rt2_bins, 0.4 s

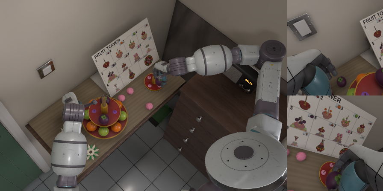R 654 -302 158, -14 7 -99, 93 -34 -16, 46, tips 21 25 153, 30 92 154, 6 92 154. L 804 155 212, -4 -19 -98, -99 13 2, 57, tips 22 -19 153, 30 -97 155, 5 -96 155. Base. Camera 193 463 1577, 28 -39 -88, -70 -71 9

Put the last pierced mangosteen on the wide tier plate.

0 125 215 157 128 130 97 187 128 128 128 128 128 128 128 128 128 182 119 67 128 127 74 132 128 128 128 128 128 128 128 128 128 128 128 128
